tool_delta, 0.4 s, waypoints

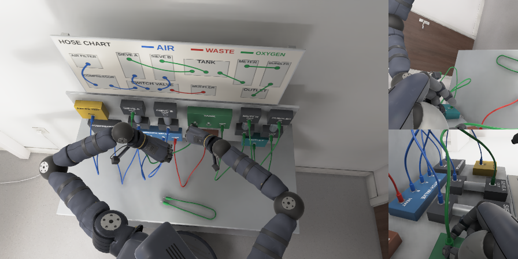R -4 1154 530, 1 63 77, -100 0 1, 1, tips 16 36 124, 16 58 125, 7 45 63, -10 43 56, -22 42 51. L -122 1070 389, 25 91 33, -80 0 60, 19, tips 15 -23 124, 15 -70 125, 7 -44 74, -10 -40 66, -21 -39 60. Base. Camera 1442, 0 91 42, 100 1 0

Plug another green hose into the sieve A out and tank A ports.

R491496513500500500499t503528488i506470485m500500500r500500500l501499501 L500500500500500500499t500499500i500500500m500500500r500500500l500500500 B500500500
